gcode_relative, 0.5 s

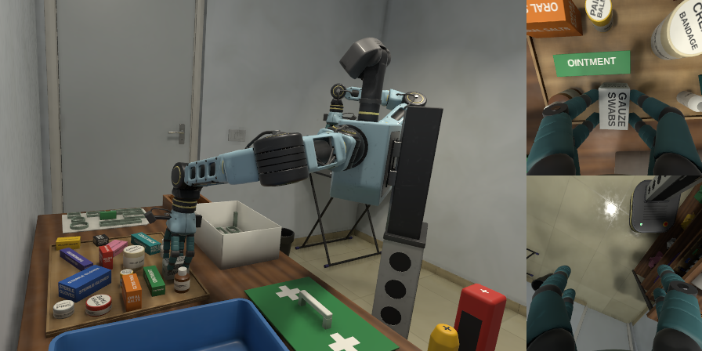R 263 -394 328, 0 0 -100, 0 100 0, 112, tips 19 -66 131, 19 66 131, -19 66 131, -19 -66 131. L 391 457 47, 4 12 -99, 81 -58 -4, 36, tips 19 26 131, 19 -26 132, -19 -26 131, -19 26 131. Base. Camera -146 1064 439, 44 -88 -19, -88 -47 8

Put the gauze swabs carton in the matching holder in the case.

T2 G91 G1 X0.9 Y-1.2 Z26.8 A0.0 B0.1 C-1.0 S18.4
T2 M100 (thumb) 0.0 -10.7 -4.4
T2 M100 (index) 0.0 16.8 -7.1
T2 M100 (middle) 0.0 16.5 -6.6
T2 M100 (ring) 0.0 -16.5 -6.6
